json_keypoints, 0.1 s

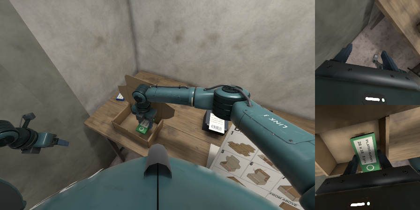R 457 64 99, -2 1 -100, -47 -89 0, 55. L 331 453 123, 27 3 -96, 7 -100 -1, 85. Base. Head 0 48. Camera 108 0 630, 67 0 -74, 0 -100 0
{"right": {"points": [458.8, 63.0, 219.1, 474.0, 96.9, 99.0, 439.0, 30.3, 99.3]}, "left": {"points": [298.0, 450.3, 238.7, 334.5, 400.7, 123.0, 326.9, 505.8, 123.6]}, "base": [0.0, 0.0, 0.000], "head": [0.002, 0.837]}

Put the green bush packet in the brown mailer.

{"right": {"points": [468.6, 66.6, 173.4, 483.6, 95.3, 53.4, 451.5, 39.4, 53.4]}, "left": {"points": [297.6, 450.3, 238.9, 334.1, 400.6, 123.3, 326.6, 505.7, 123.8]}, "head": [0.000, 0.837]}
